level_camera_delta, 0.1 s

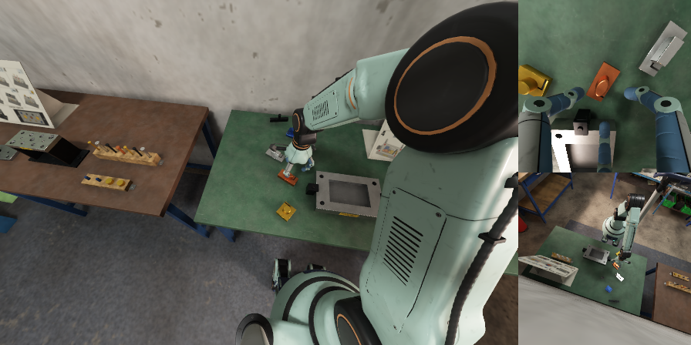R 137 596 362, 0 100 0, 61 0 80, 67, tips 0 -42 146, 36 20 147, -36 21 146. Base. Camera 1506, 0 87 50, 100 0 0

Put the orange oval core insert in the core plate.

R500516501501500500501t500500500i500501500m500500500
